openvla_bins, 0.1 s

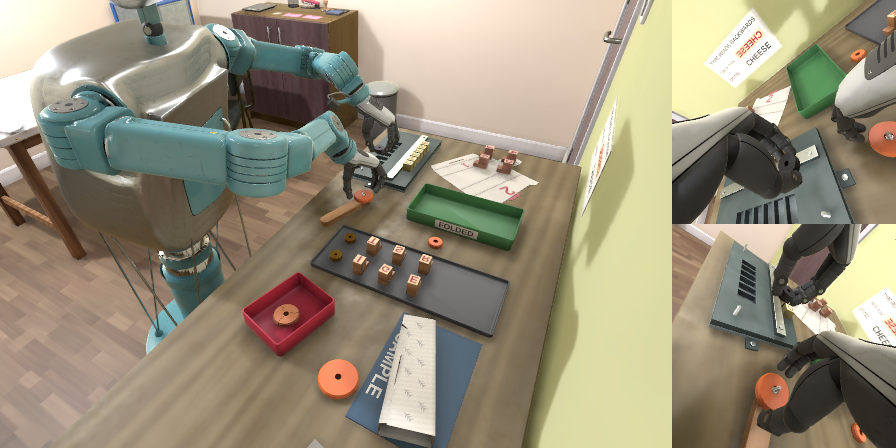R 68 -86 1029, 3 78 63, 90 -30 33, 57, tips 15 11 124, 24 83 125, 7 82 125. L 115 -204 1077, 3 78 63, -97 -13 20, 19, tips 15 -30 124, 24 -63 125, 6 -65 125. Base. Camera 623, -3 -78 -63

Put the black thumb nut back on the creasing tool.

123 126 122 128 128 128 136 128 131 128 128 125 128 128 125 128 125 134 123 128 128 128 11 128 128 128 128 128 128 128 128 128 128 128 128
